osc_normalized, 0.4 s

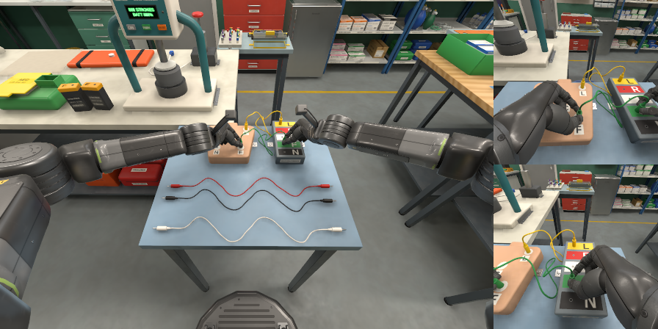R 607 -138 61, 15 55 -82, 96 -28 -1, 0, tips 17 37 123, 16 57 125, 7 45 62, -10 43 56, -22 42 50. L 591 25 67, 18 -59 -78, -97 -26 -2, 0, tips 14 -37 123, 16 -56 125, 7 -45 63, -10 -43 56, -22 -42 51. Base. Head 0 49. Camera 75 0 557, 65 0 -76, 0 -100 0

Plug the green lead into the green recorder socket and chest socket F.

[0.009, 0.002, 0.024, 0.000, 0.000, 0.000, 1.00, 0.000, 0.000, 0.000, 0.000, 0.000, 0.000, 0.000, 0.000, 0.000, 0.000, 0.000, 0.000, 0.000, 0.000, 0.000, 0.002, -0.001, -0.001, 0.000, 0.000, 0.000, 1.00, 0.000, 0.000, 0.000, 0.000, 0.000, 0.000, 0.000, 0.000, 0.000, 0.000, 0.000, 0.000, 0.000, 0.000, 0.000, 0.000, 0.000, 0.000, 0.000, 0.000]
